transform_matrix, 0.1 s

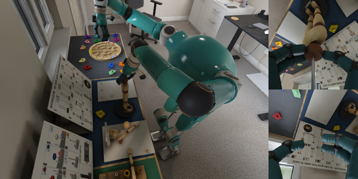R 484 -313 353, 15 11 -98, -29 96 6, 32, tips 0 -25 129, 12 24 131, -12 23 130. L 428 -39 268, 18 -32 -93, 86 50 0, 29, tips 0 25 129, 12 -21 131, -12 -21 131. Base. Camera 606 513 822, -27 -62 -73, -93 35 4
right matrix: -0.946 -0.289 0.147 0.484 -0.275 0.955 0.109 -0.313 -0.172 0.063 -0.983 0.353; gripper: 0.032; thumb: 0.000 -0.025 0.129; index: 0.012 0.024 0.131; middle: -0.012 0.023 0.130
left matrix: -0.470 0.864 0.183 0.428 0.804 0.504 -0.316 -0.039 -0.365 -0.001 -0.931 0.268; gripper: 0.029; thumb: 0.000 0.025 0.129; index: 0.012 -0.021 0.131; middle: -0.012 -0.021 0.131
base: 0.000 0.000 0.000

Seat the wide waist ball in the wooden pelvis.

right matrix: -0.946 -0.289 0.148 0.484 -0.275 0.955 0.111 -0.313 -0.173 0.064 -0.983 0.353; gripper: 0.031
left matrix: -0.469 0.864 0.183 0.428 0.804 0.504 -0.316 -0.039 -0.365 -0.001 -0.931 0.260; gripper: 0.015; thumb: 0.000 0.021 0.128; index: 0.012 -0.019 0.130; middle: -0.012 -0.016 0.129
